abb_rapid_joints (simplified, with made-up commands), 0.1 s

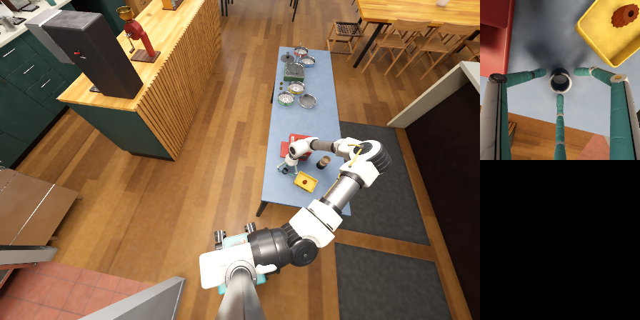R joints -51 126 6 95 -64 40 46, 456 -434 27, 0 0 -100, -83 55 0, 61, tips 0 -37 199, 33 18 199, -32 19 199. Torso joints 381. Base. Camera 58 -25 1087, 46 -10 -89, -21 -98 -1
MoveAbsJ [-50.9,125.7,5.8,95.0,-63.9,40.2,45.7], v10, fine, tool0;
g_MoveTo 61.3;
Set_thumb [0.0,-36.7,199.3];
Set_index [32.6,18.4,198.9];
Set_middle [-31.8,18.8,199.2];
Set_torso [380.9];
Set_base [0.0,0.0,0.0];

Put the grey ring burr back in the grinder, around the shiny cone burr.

MoveAbsJ [-50.8,125.7,5.8,95.0,-63.9,40.2,45.7], v10, fine, tool0;
g_MoveTo 50.1;
Set_thumb [0.0,-28.8,199.3];
Set_index [26.1,14.9,198.9];
Set_middle [-25.3,14.3,199.2];
Set_base [0.1,0.1,0.0];
